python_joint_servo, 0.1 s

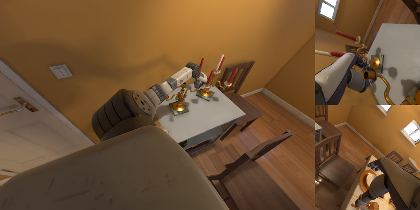R joints 56 77 -29 120 -105 86 -146, 487 -364 1315, 1 1 -100, 100 3 1, 96, tips 15 -12 123, 21 106 124, 4 106 125, -13 107 122, -28 104 102. L joints 33 41 -4 58 44 -55 -45, 649 575 1021, 12 34 -93, -95 31 -1, 20, tips 14 -28 124, 23 -64 126, 5 -63 125, -10 -43 56, -22 -42 51. Torso joints 894. Base. Head 66 50. Camera 81 71 1601, 26 59 -77, 92 -40 0
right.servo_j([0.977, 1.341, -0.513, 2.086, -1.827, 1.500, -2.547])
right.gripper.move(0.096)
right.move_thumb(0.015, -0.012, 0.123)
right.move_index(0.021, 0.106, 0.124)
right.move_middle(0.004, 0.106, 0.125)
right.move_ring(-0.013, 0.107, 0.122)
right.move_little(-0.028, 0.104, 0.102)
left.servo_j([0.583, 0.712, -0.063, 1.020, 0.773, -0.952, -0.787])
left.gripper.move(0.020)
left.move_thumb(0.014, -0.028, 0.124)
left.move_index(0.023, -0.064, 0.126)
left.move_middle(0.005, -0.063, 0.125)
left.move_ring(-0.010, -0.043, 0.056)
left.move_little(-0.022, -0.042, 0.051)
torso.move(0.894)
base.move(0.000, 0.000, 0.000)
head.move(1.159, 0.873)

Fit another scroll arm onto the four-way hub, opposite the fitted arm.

right.servo_j([0.976, 1.342, -0.513, 2.087, -1.827, 1.499, -2.547])
left.servo_j([0.582, 0.704, -0.065, 0.998, 0.774, -0.932, -0.800])
left.gripper.move(0.006)
left.move_thumb(0.018, -0.066, 0.106)
left.move_index(0.020, -0.041, 0.117)
left.move_middle(0.005, -0.047, 0.116)
left.move_little(-0.021, -0.042, 0.051)
head.move(1.157, 0.872)
